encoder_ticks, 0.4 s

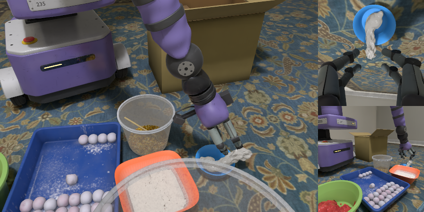R joints -10 80 18 83 -56 -4 -94, 596 295 123, 25 40 -88, -93 37 -9, 44, tips 19 -30 147, 18 30 147, -18 30 147, -18 -30 146. Torso joints 49. Camera 930 -51 606, -70 33 -63, 44 90 -2
1939,2956,2254,2996,1413,2007,981,44,19,-30,147,18,30,147,-18,30,147,-18,-30,146,49

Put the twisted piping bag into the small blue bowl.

1959,2886,2268,3064,1411,2019,988,44,19,-30,147,18,30,147,-18,30,147,-18,-30,146,49
